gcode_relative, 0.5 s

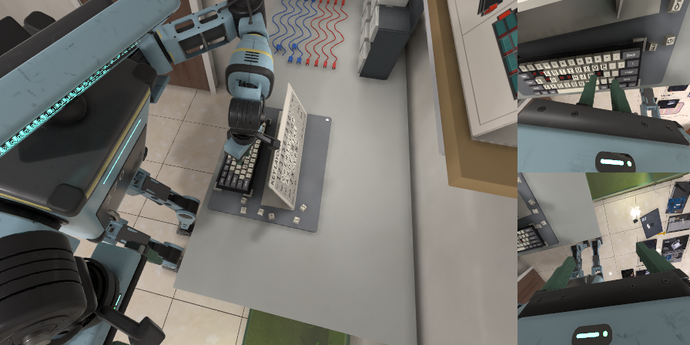R 343 -262 335, 0 0 -100, 0 -100 0, 110. L 375 156 96, -11 4 -99, -35 -94 0, 26. Base. Camera 530 -233 770, -12 46 -88, 97 24 -1

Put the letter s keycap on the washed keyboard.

T2 G91 G1 X34.0 Y-12.9 Z63.7 A0.5 B0.4 C-41.4 S26.0
